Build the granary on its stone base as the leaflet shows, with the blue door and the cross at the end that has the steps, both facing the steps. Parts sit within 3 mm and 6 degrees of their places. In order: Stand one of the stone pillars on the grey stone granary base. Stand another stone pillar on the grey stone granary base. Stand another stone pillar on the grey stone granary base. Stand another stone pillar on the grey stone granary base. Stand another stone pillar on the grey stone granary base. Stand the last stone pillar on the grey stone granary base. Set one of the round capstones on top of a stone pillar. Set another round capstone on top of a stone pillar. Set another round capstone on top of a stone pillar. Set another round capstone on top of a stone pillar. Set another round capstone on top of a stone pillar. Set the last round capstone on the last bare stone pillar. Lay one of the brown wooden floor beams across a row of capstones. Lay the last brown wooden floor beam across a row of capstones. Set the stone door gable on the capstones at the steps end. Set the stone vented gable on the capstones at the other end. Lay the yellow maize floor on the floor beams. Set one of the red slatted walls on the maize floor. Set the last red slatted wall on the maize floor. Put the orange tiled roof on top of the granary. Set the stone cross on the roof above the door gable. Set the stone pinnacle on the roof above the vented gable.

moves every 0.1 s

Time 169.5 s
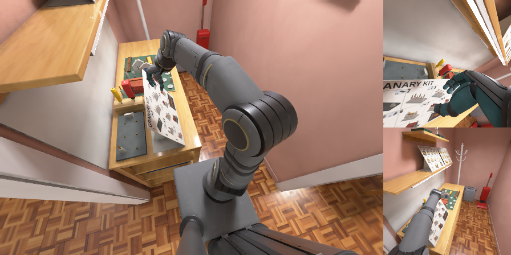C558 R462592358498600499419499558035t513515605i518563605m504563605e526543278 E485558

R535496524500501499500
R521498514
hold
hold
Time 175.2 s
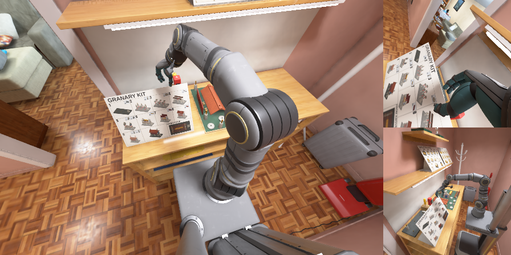C559 R471591364498600499419499559035t513515605i518563605m504563605e527544280 E485558

hold
hold
hold
hold
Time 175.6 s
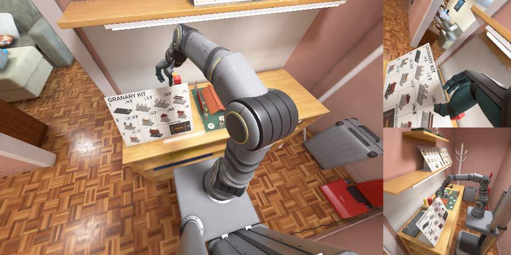C558 R471591364498600499419499559035t513515605i518563605m504563605e527544280 E485558

R503501501
R513509500
R526519499500501500500
R540530498
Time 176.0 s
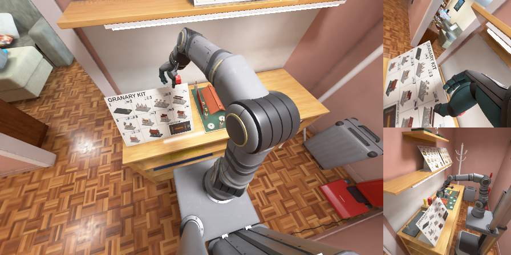C558 R476594364498600499420499559035t513515605i518563605m504563605e527543278 E485558

R550538497500502500500
R556542497500502500500
R560544497500503499500
R560545497
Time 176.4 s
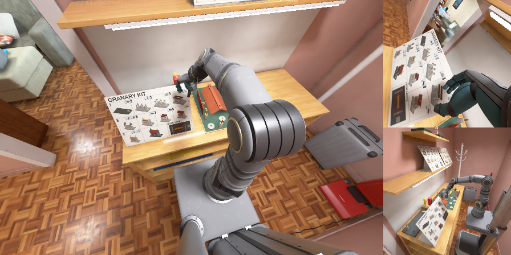C558 R491606363498600500421499561035t513515605i518563605m504563605e527543274 E485558

R561545496500503499500
R561545496500503499500
R561545496500503499500
R562544496500503499500
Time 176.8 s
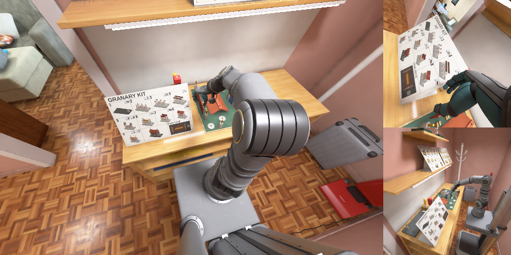C558 R512622362499600500423499564035t513515605i518563605m504563605e529543276 E485558

R562542496
R564539496500503499500
R564537496
R561535496500502499500
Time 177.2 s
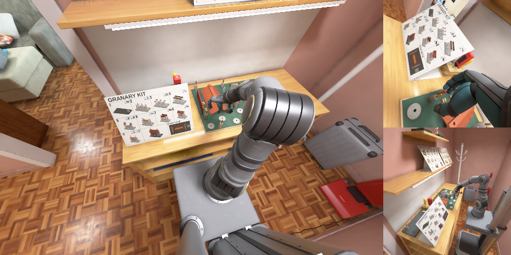C558 R530633360499600500424499566035t513515605i518563605m504563605e535544282 E485558

R554534497500502499500
R540532498
R525530498
R513524499
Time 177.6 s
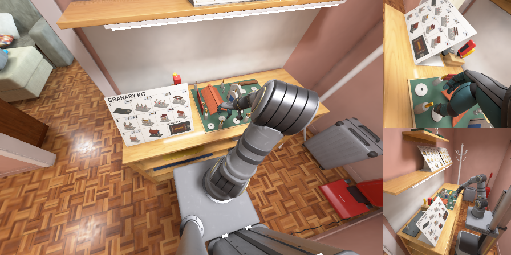C558 R544644359500600500425500567035t513515605i518563605m504563605e542547289 E485558

R505517500
R502510500
R500505501
hold
